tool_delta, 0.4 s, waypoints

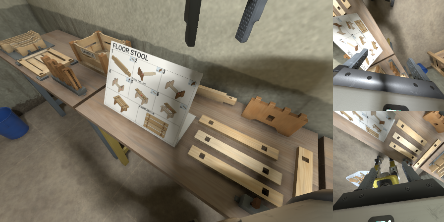R 76 89 223, 0 100 0, 99 0 17, 72. L -298 43 295, 0 100 0, -98 0 -21, 110. Base. Head -12 50. Camera 535, 0 77 64, 100 0 0

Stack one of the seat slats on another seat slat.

R513546584500500553496 L499499500500500500500 B500500500
